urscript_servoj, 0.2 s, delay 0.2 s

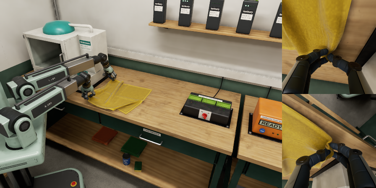R joints -41 91 86 16 -74 -131, 444 260 942, 5 40 -92, -98 17 2, 0, tips 0 -4 140, 12 9 145, -12 8 145. L joints 27 91 198 0 -71 -72, 677 491 942, 31 16 -93, -69 71 -11, 0, tips 0 4 141, 12 -9 145, -12 -8 145. Torso joints 646. Camera 383 -1127 1821, 28 80 -54, 95 -32 0
servoj([-0.7158, 1.5918, 0.086, 0.2851, -1.2868, -2.2831]) # right
rq_move(255) # right
set_thumb([0.000, -0.004, 0.140]) # right
set_index([0.012, 0.009, 0.145]) # right
set_middle([-0.012, 0.008, 0.145]) # right
servoj([0.4712, 1.5969, 0.198, -0.0048, -1.2336, -1.2542]) # left
rq_move(255) # left
set_thumb([0.000, 0.004, 0.141]) # left
set_index([0.012, -0.009, 0.145]) # left
set_middle([-0.012, -0.008, 0.145]) # left
set_torso([0.646])

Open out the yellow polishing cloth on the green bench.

servoj([-0.7496, 1.5608, 0.087, 0.3004, -1.2582, -2.3219]) # right
set_thumb([0.000, -0.010, 0.142]) # right
set_index([0.012, 0.010, 0.145]) # right
set_middle([-0.012, 0.010, 0.144]) # right
servoj([0.4951, 1.5754, 0.199, -0.0308, -1.2459, -1.2995]) # left
set_thumb([0.000, 0.009, 0.142]) # left
set_index([0.012, -0.010, 0.144]) # left
set_middle([-0.012, -0.011, 0.145]) # left
